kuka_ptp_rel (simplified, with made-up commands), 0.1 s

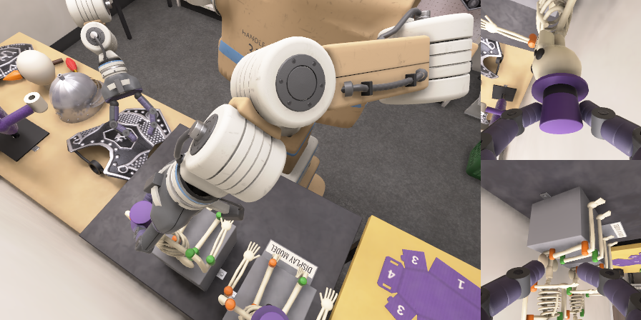R joints 84 81 -84 130 -40 6 -7, 381 -241 250, 41 65 -64, -85 53 0, 28, tips 0 -22 146, 0 22 146. L joints 125 -4 -119 42 -47 52 8, 561 -1 430, 25 -53 -81, 90 43 1, 28, tips 0 23 146, 0 -22 146. Torso joints 523. Base. Camera 610 195 832, -43 -27 -86, -52 85 0

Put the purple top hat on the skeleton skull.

R: GRIP(28.2)
L: GRIP(12.9)
L: SET_thumb({thumb_x 0.0, thumb_y 5.3, thumb_z 1.8})
L: SET_index({index_x 0.0, index_y -6.4, index_z 2.7})
